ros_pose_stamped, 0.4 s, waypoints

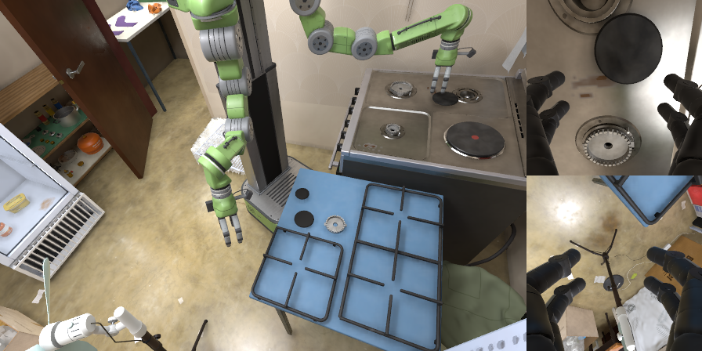R 387 -536 888, 25 -27 -93, 89 -32 33, 69, tips 18 -43 147, 18 42 147, -18 42 147, -18 -42 147. L 524 513 909, 8 4 -100, 33 -94 -1, 104, tips 18 60 146, 18 -60 147, -18 -60 146, -18 60 147. Base. Camera 846 -653 1659, -55 34 -76, 68 72 -16
right_pose: {position: {x: 0.3871, y: -0.5358, z: 0.8880}, orientation: {x: 0.811, y: 0.553, z: 0.026, w: 0.187}}
right_gripper: {position: 0.0690}
right_thumb: {thumb_x: 0.0184, thumb_y: -0.0428, thumb_z: 0.1465}
right_index: {index_x: 0.0184, index_y: 0.0423, index_z: 0.1468}
right_middle: {middle_x: -0.0184, middle_y: 0.0423, middle_z: 0.1468}
right_ring: {ring_x: -0.0184, ring_y: -0.0423, ring_z: 0.1468}
left_pose: {position: {x: 0.5243, y: 0.5130, z: 0.9093}, orientation: {x: -0.985, y: -0.167, z: -0.044, w: 0.013}}
left_gripper: {position: 0.1038}
left_thumb: {thumb_x: 0.0184, thumb_y: 0.0600, thumb_z: 0.1464}
left_index: {index_x: 0.0184, index_y: -0.0598, index_z: 0.1465}
left_middle: {middle_x: -0.0184, middle_y: -0.0605, middle_z: 0.1465}
left_ring: {ring_x: -0.0184, ring_y: 0.0601, ring_z: 0.1466}
base: {forward: 0.0000, left: 0.0000, turn_left: 0.000}

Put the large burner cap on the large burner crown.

right_pose: {position: {x: 0.3871, y: -0.5356, z: 0.8882}, orientation: {x: 0.811, y: 0.553, z: 0.027, w: 0.187}}
right_gripper: {position: 0.0697}
right_thumb: {thumb_x: 0.0184, thumb_y: -0.0434, thumb_z: 0.1458}
right_index: {index_x: 0.0184, index_y: 0.0426, index_z: 0.1468}
right_middle: {middle_x: -0.0184, middle_y: 0.0426, middle_z: 0.1468}
right_ring: {ring_x: -0.0184, ring_y: -0.0427, ring_z: 0.1468}
left_pose: {position: {x: 0.5675, y: 0.5086, z: 0.9067}, orientation: {x: -0.977, y: -0.212, z: -0.002, w: -0.001}}
left_gripper: {position: 0.1036}
left_index: {index_x: 0.0184, index_y: -0.0595, index_z: 0.1465}
left_middle: {middle_x: -0.0184, middle_y: -0.0602, middle_z: 0.1465}
left_ring: {ring_x: -0.0184, ring_y: 0.0599, ring_z: 0.1466}
base: {forward: 0.0000, left: 0.0001, turn_left: 0.000}
